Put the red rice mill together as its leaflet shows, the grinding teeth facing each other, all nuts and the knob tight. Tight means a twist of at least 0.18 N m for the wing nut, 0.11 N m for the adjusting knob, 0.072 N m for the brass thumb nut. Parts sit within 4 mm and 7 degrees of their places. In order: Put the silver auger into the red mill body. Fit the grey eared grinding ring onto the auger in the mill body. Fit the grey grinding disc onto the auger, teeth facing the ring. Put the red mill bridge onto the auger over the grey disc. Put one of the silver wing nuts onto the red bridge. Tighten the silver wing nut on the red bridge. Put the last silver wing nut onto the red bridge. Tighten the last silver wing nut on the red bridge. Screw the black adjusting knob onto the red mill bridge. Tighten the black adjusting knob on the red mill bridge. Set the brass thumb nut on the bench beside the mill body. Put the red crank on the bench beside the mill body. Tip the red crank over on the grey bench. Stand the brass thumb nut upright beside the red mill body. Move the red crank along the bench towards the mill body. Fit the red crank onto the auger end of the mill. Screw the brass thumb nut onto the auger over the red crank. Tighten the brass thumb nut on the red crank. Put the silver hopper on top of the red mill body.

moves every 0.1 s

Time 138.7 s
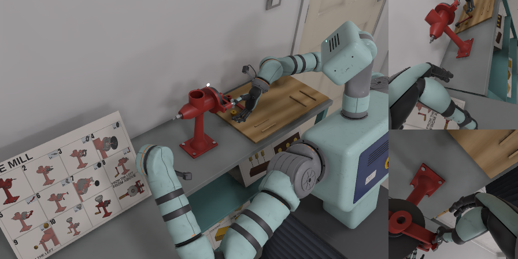C541 R534698503421501438515597482038t520521603i520571606m506572605e635681557 L479697424500600500498500400080t513510603i518411604m503411605e512694351

R498488502t470479496
R496492503t471474495
R496497503t473469494
R498501502t477467494
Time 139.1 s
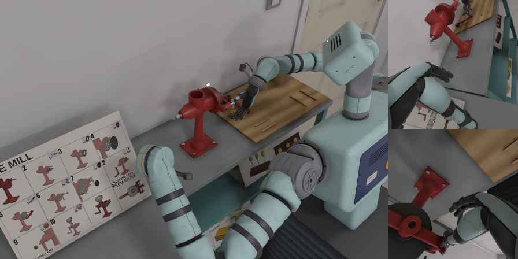C541 R532698506422501438514598483037t505521603i520571606m506572605e634681556 L479697424500600500498500400080t513510603i518411604m503411605e512694351

R499503500t481467493
R502505497t485468493
R505505493t489472493
R507503490t492478494
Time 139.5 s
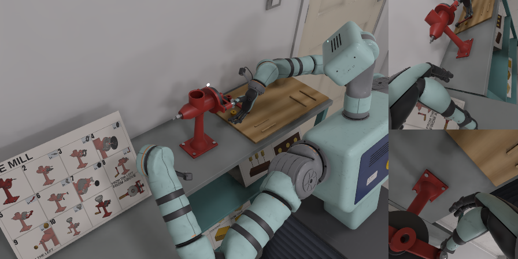C541 R532702505421500438514598483053t503505604i520571606m506572605e634683556 L479697424500600500498500400080t513510603i518411604m503411605e512694351

R509500488t492484494
R510496487t491489495
R510493486t489495495
R509489487t486496495
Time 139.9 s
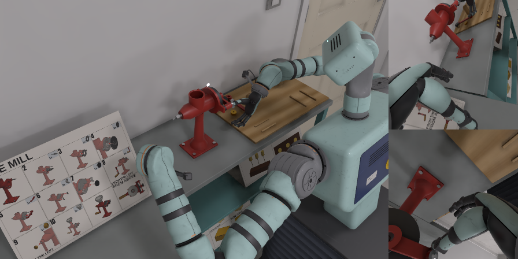C541 R534703503421500439514597483058t516500604i520571606m506572605e635684556 L479697424500600500498500400080t513510603i518411604m503411605e512694352

R508485489t484496495e499490502
R506482491t483495496
R503481493t482493497
R500481497t482489497
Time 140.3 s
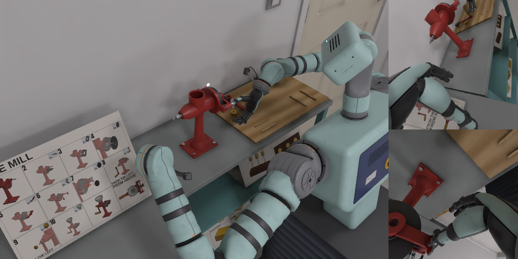C541 R535698502421501439515597482044t523515602i520571606m506572605e636681557 L479697424500600500498500400080t513510603i518411604m503411605e512694351

R498483500t482484498
R496487503t484480498
R494491505t486478499
R494496505t489476499
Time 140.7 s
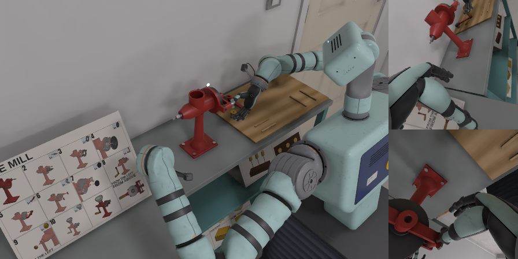C541 R533697504422501438514598483037t514522600i520571606m506572605e634679557 L479697424500600500498500400080t513510603i518411604m503411605e512694351

R495500505t493475500
R497502504t495476500
R498501502
R498499499t497483499
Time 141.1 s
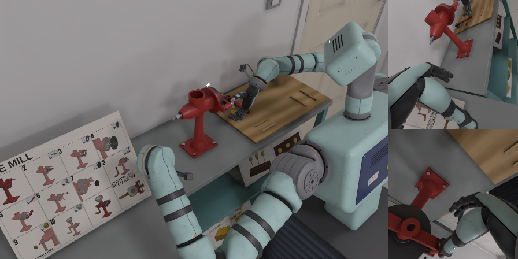C541 R532698506422500438513598484055t508503601i520571606m506572605e634681556 L479697424500600500498500400080t513510603i518411604m503411605e511694352

hold
Rt503502502
Rt505504503
Rt506508503
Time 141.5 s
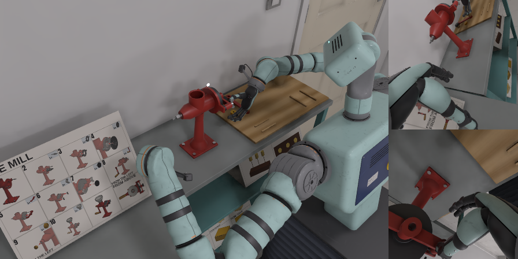C541 R531699505422500438513598484057t510502603i520571606m506572605e633681556 L479697424500600500498500400080t513510603i518411604m503411605e511694352

Rt504507502
R502498501t502504501
R502497501
hold
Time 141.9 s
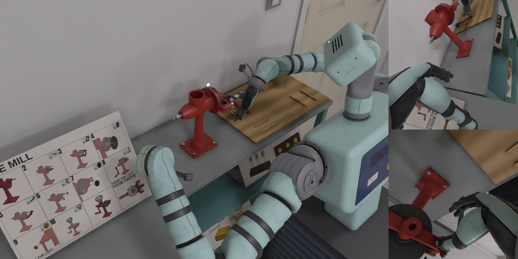C541 R531698506422500438513598484052t513507604i520571606m506572605e633681556 L479697424500600500498500400080t513510603i518411604m503411605e511694352

hold
hold
R502500500
R502503500
R502504499
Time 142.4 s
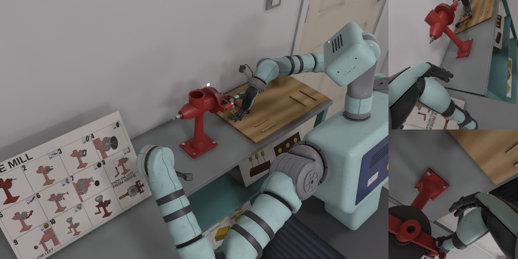C541 R532700506422500438513598484052t513507604i520571606m506572605e634681556 L479697424500600500498500400080t513510603i518411604m503411605e511694352

R503503498
R504503497
R504503497
R504502497
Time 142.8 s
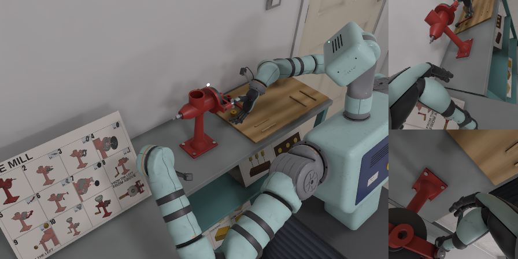C541 R533702505422500438513598484052t513507604i520571606m506572605e634682556 L479697424500600500498500400080t513510603i518411604m503411605e511694352

R504501496
R504500496
R505499496
R505498496
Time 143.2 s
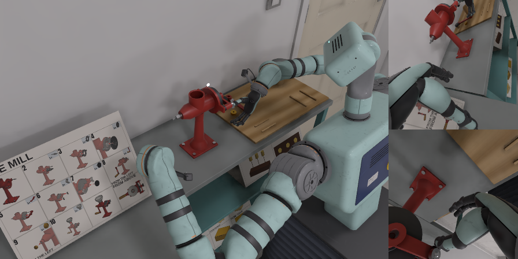C541 R534702503422500438513598484052t515506604i520571606m506572605e635683556 L479697424500600500498500400080t513510603i518411604m503411605e511694352

R505497495
R505497495t497501500
R505496495t495501500
R505496495t493501500
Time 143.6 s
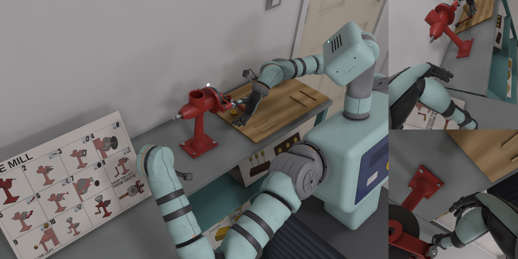C541 R535702502421500438513598483052t519507604i520571606m506572605e635683556 L479697424500600500498500400080t513510603i518411604m503411605e511694352

R504497495t491500500
Rt489500500
Rt487500500
Rt486500500
R503497496t485500499
R504496495t483501499
R505496494t482501498
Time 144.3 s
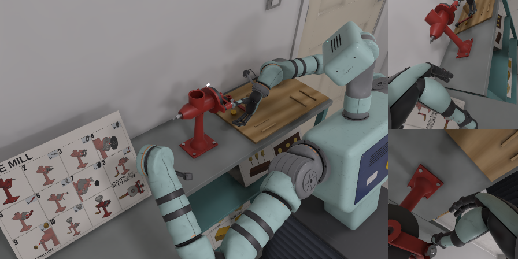C541 R535702502421500438514598483051t520507605i520571606m506572605e636682557 L479697424500600500498500400080t513510603i518411604m503411605e511694352

R506496493t481500498
R506495492t479500498
R507495492
R507495491t477500498
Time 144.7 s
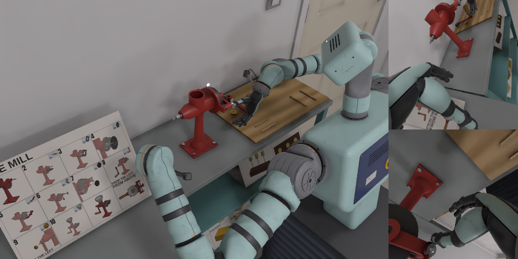C541 R535701501421500438514597482051t522508605i520571606m506572605e636682557 L479698424500600500498500400080t513510603i518411604m503411605e512694352

Rt476500498
Rt474500497
Rt473499497
Rt472499497
Rt471501497
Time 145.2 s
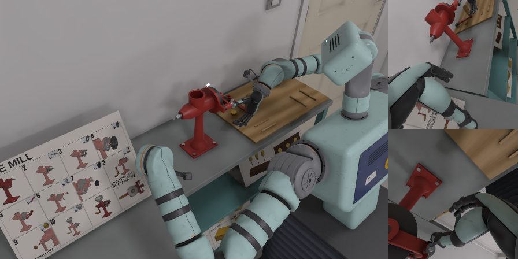C541 R536701501421500439515597482051t522508604i520571606m506572605e636682557 L479697424500600500498500400080t513510603i518411604m503411605e512694351

R505496496502499502500t485501500m500499501
R502498501501500501500t490506500i499498500m500497500
R505500508t492510499i499495500m500495500
R511501514501500501500t494511499i499495500m500495499
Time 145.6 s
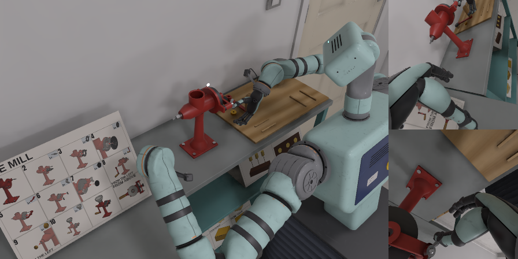C541 R537702503421501438515597482042t517514605i520568606m506568605e637682557 L479697423500600500498500400080t513510603i518411604m503411605e512694351

R515500518502499501500t495510498i500494499m500494499
R516499518505496501500t497494500i500501500m500501500
R514499515509493500500
R510498511512490500500
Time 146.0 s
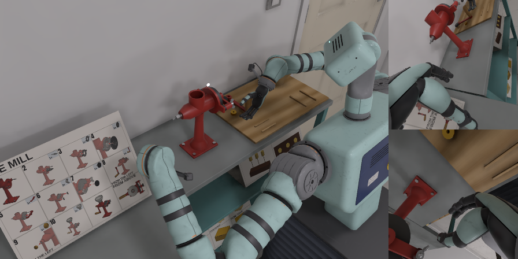C541 R543702511426507433515599493043t513512604i520568605m506568605e643680558 L479697424500600500498500400080t513510603i518411604m503411605e511694352

R507498509513488501500
R505498509514488501500
R503498510514488501500
R502498510514488501500
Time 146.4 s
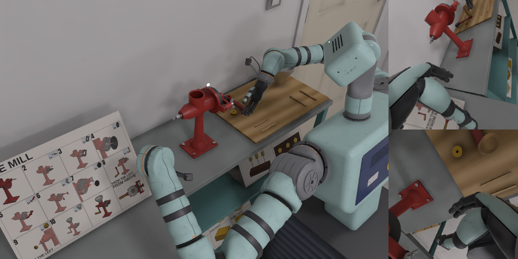C541 R545702515440521423513598516046t512510604i520568606m506568605e642673559 L479697424500600500498500400080t513510603i518411604m503411605e511694352

R501499511514488501500
R500499512514489500500
R499499512514489500500
R498499513514489501500
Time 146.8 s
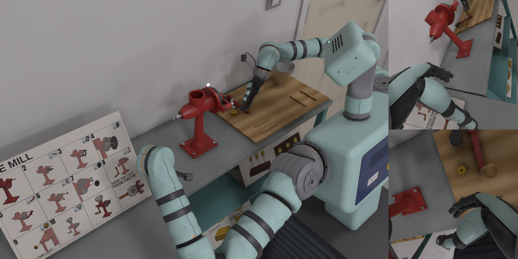C541 R544703520454537420508592538046t512510604i520568606m506568605e638667558 L479697424500600500498500400080t513510603i518411604m503411605e511694352

R497500514515489501500
R496500514515489501500
R495500515514489501500
R494501517514489501500
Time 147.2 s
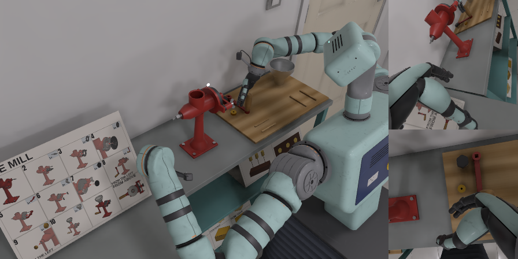C541 R542705527467554423498582558046t512510604i520568606m506568605e633661557 L479697424500600500498500400080t513510603i518411604m503411605e511694352

R494501517515489501500
R494501517515489501500
R493502518515489501500
R492502518515489501500
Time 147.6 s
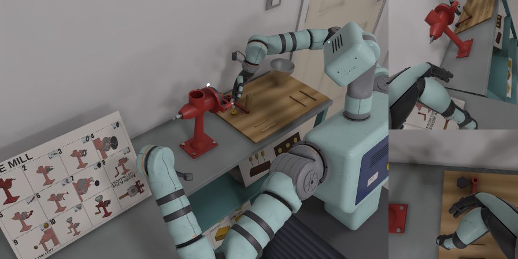C541 R539707535479570432485567573046t512510604i520568606m506568605e628657555 L479697424500600500498500400080t513510603i518411604m503411605e511694352

R493502519515490501500
R493503519515490501500
R493503519515489501500
R493503519515489501500
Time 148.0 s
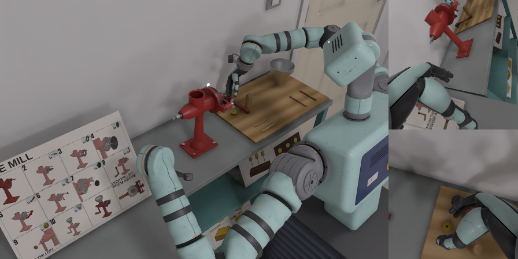C541 R536709544489584446472549582046t512510604i520568606m506568605e623654553 L479697424500600500498500400080t513510603i518411604m503411605e511694352

R493504517515490501500
R493504517515490501500
R494505516515490501500
R494505515515490501500
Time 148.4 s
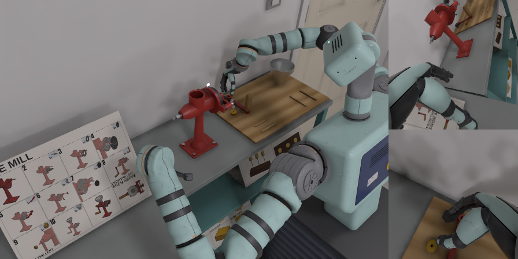C541 R533712552494593463459532586046t512510604i520568606m506568605e620653552 L479697424500600500498500400080t513510603i518411604m503411605e511694352

R495505513515490500500
R496505511516490500500
R497506509516489500500
R499506506515489500500
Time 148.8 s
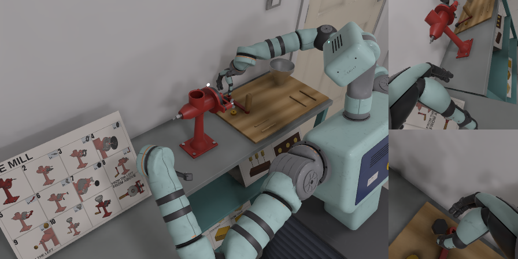C541 R530715558500599488444510582046t512510604i520568606m506568605e617652551 L479697424500600500498500400080t513510603i518411604m503411605e511694352

R500505503513491500500
R500504501509494501500
R501502500505497501500
R502500500502499500500
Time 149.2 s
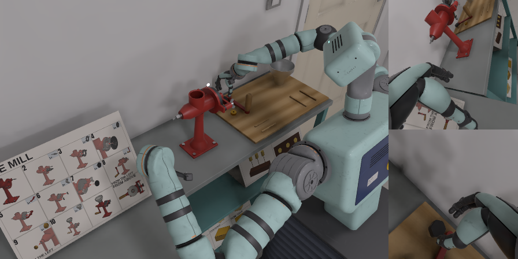C541 R530717559499600499438500578046t512510604i520568606m506568605e617652550 L479697424500600500498500400080t513510603i518411604m503411605e511694352

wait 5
R501499499
hold
hold
R501499500
R501505500
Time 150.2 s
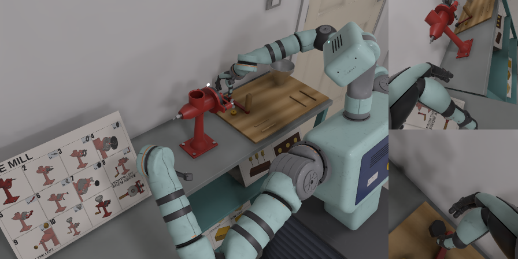C541 R530718559500600500437500578046t512510604i520568606m506568605e616652550 L479697424500600500498500400080t513510603i518411604m503411605e511694352

R502512500
R502515501
R501514501
R501511500
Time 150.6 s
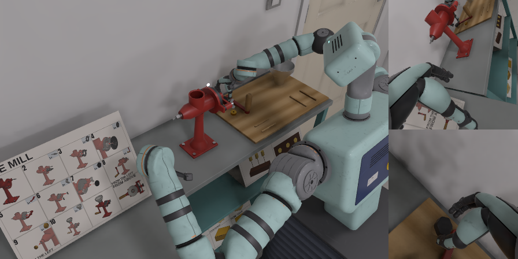C541 R530723559500600499437500578046t512510604i520568606m506568605e616656550 L479697424500600500498500400080t513510603i518411604m503411605e511694352

R502507500
R502503500
hold
hold
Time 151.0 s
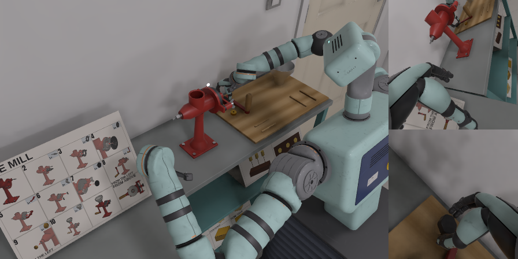C541 R530726559500600500437500578046t512510604i520568606m506568605e615658551 L479697424500600500498500400080t513510603i518411604m503411605e511694352

hold
Rt500506500i500495500m500495500
hold
hold
Rt500504500i500495500m500495500
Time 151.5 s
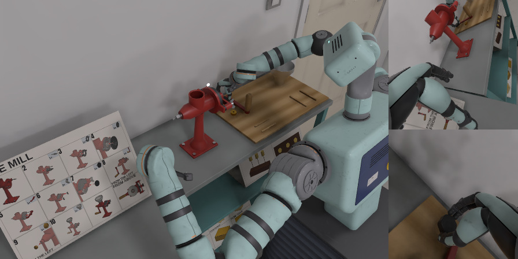C541 R530726559500600500437500578036t512515604i520564606m506564605e615658551 L479697424500600500498500400080t513510603i518411604m503411605e511694352

Rt500504500i500494500m500496500
Rm500496500
Rt500504500i500494500m500496500
Rt500499500i500499499m500496500
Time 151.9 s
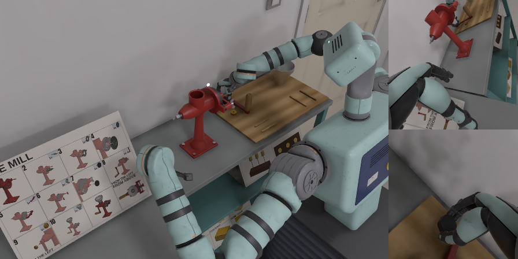C541 R530726559500600500437500578029t512517605i520559606m505559605e615658551 L479697424500600500498500400080t513510603i518411604m503411605e511694352

Rm500495500
Rt501506499i500496499m500499499
Rt501514498i500493499m500497499
Rt501512498i500494499m500499499
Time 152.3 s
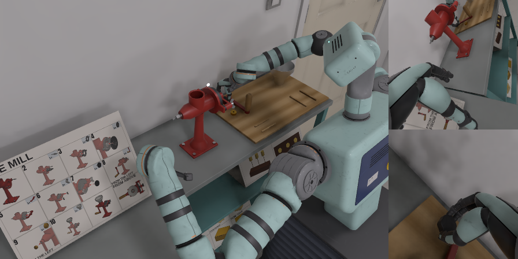C541 R530726559500600499437500578027t512518604i520558605m506558605e615658551 L479697424500600500498500400080t513510603i518411604m503411605e511694352

Rt501511498i499494499m500497499
Rt501511498i499493499m500496499
hold
hold
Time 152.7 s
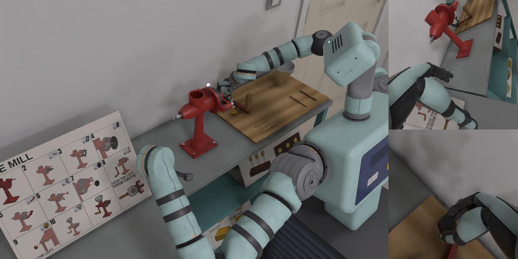C541 R530726559500600500437500578027t512518604i521558606m506558605e615657551 L479697424500600500498500400080t513510603i518411604m503411605e511694352

R501493499t501512497m500495498
R501486499i499492498
R502480500499501501500t502513497
R502477500496502501500
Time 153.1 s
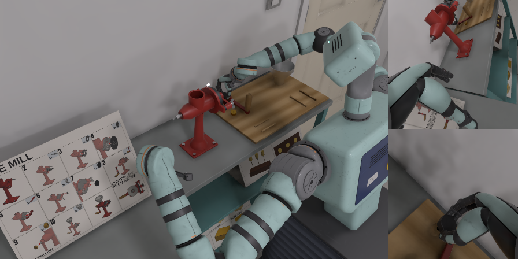C541 R530722559499600499438500578027t512518604i521558606m506558605e616655551 L479697424500600500498500400080t513510603i518411604m503411605e511694352

R502482498491505502500
R502489497487508503500
R503492495485509504500
R503492493485509504500
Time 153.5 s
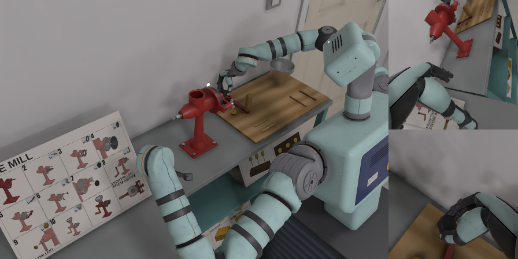C541 R530716557493597479447514584027t513518604i521557606m506558605e619654552 L479697424500600500498500400080t513510603i518411604m503411605e511694352

R504492490485509504500
R504491488485509505500
R503490486485509505500
R503490486485509504500
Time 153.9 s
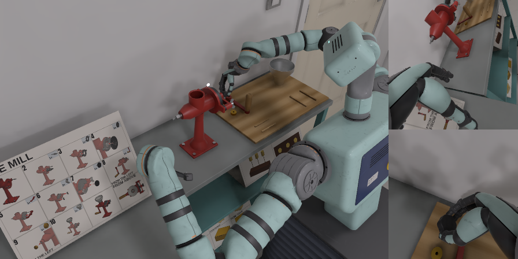C541 R530712551482590459458531585027t513518604i521557606m506558605e623656553 L479697424500600500498500400080t513510603i518411604m503411605e511694352

R504489485485509504500
R504489484484509504500
R503488483484509504500t502514497i498492498
R503488483485509505500t502515497i498491498
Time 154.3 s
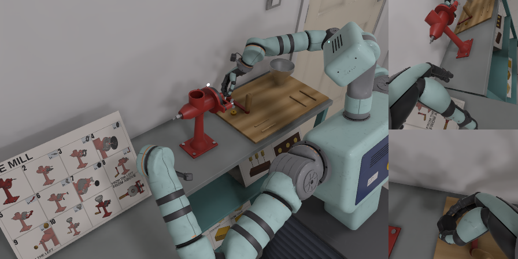C541 R531707543470576443467548581027t513518604i520558606m506558605e626658555 L479697424500600500498500400080t513510603i518411604m503411605e511694352

R503488483485509505500
R503486483485509504500t502516496i498490497m499494498
R503487483485509504500
R502487483485509505500
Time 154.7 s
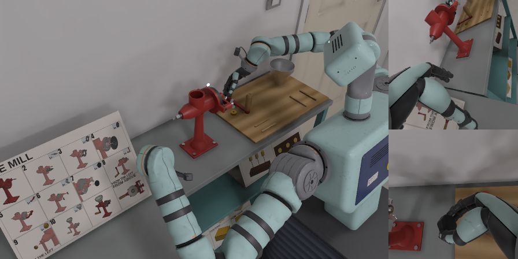C541 R531702535456560433475564573026t513519604i520558606m505558605e631660557 L479697424500600500498500400080t513510603i518411604m503411605e511694352

R502487484485509505500
R502487485485509505500
R502488486485509505500
R502489486485509505500
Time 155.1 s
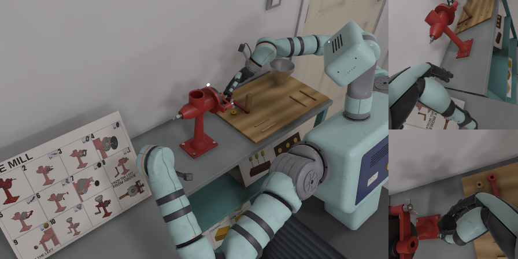C541 R531696528442540429479577560026t513519604i520558605m505558605e634665558 L479697424500600500498500400080t513510603i518411604m503411605e511694352

R502490487485509505500
R502490489485509505500
R501491490485509505500
R501493491485508505500
